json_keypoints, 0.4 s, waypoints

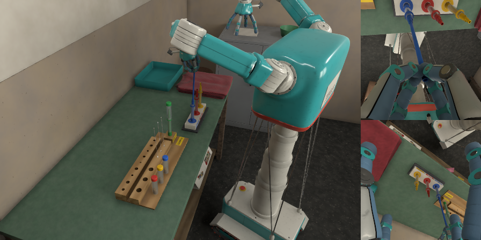R 360 -110 477, 0 0 -100, -19 98 0, 126, tips 0 -73 123, 72 0 123, 0 72 123, -72 0 123. L 435 186 341, -14 -25 -96, 91 -42 -2, 0, tips 0 6 122, 2 0 120, 0 -5 121, -12 0 125. Base. Camera -255 1131 903, 51 -63 -59, -78 -63 -1
{"right": {"points": [359.5, -109.4, 597.1, 373.4, -181.6, 477.4, 346.0, -38.1, 476.8], "thumb": [0.0, -72.6, 123.2], "index": [72.4, 0.0, 123.3], "middle": [0.0, 72.4, 123.3], "ring": [-72.4, 0.0, 123.3]}, "left": {"points": [451.4, 215.4, 456.6, 443.9, 181.6, 341.3, 425.7, 190.0, 341.7], "thumb": [0.0, 5.9, 122.5], "index": [2.5, 0.0, 120.2], "middle": [0.0, -4.8, 120.9], "ring": [-12.1, 0.0, 124.5]}, "base": [0.0, 0.0, 0.000]}

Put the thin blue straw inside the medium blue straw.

{"right": {"points": [359.0, -109.5, 597.3, 372.9, -181.8, 477.6, 345.5, -38.3, 477.0]}, "left": {"points": [459.5, 218.6, 360.2, 448.3, 183.6, 245.5, 430.2, 192.0, 246.5], "thumb": [0.0, -2.3, 118.1], "index": [-15.5, 0.0, 106.1], "middle": [-6.0, 17.2, 103.9], "ring": [18.9, -9.0, 99.5]}, "base": [0.1, 0.0, 0.000]}
